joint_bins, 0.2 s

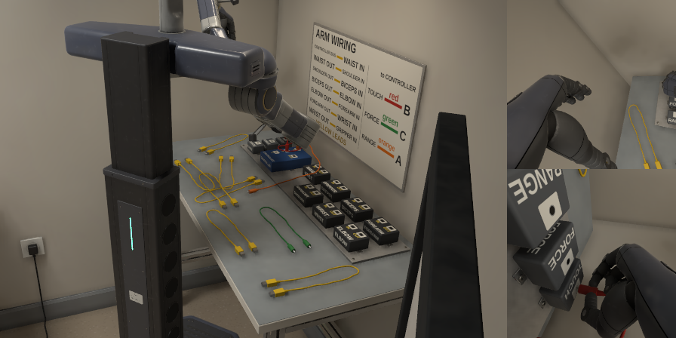R joints 6 56 -76 51 -1 -42 8, 714 -48 859, 59 -50 -64, 65 76 0, 1, tips 16 35 106, 19 57 109, 7 45 63, -10 43 55, -22 42 51. L joints -41 95 52 81 -65 -98 -32, 574 160 1214, 0 0 -100, -100 0 0, 96, tips 15 12 123, 21 -106 124, 4 -106 125, -13 -107 122, -28 -104 102. Torso joints 602. Base. Camera -1089 -806 1637, 81 40 -43, 46 -89 3

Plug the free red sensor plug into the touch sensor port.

128 127 128 126 127 130 129 0 128 128 128 128 128 128 128 128 128 128 128 128 128 128 128 128 128 128 128 128 128 128 255 128 128 128 128 128 128 128 128 128 128 128 128 128 128 128 128 128 128 128
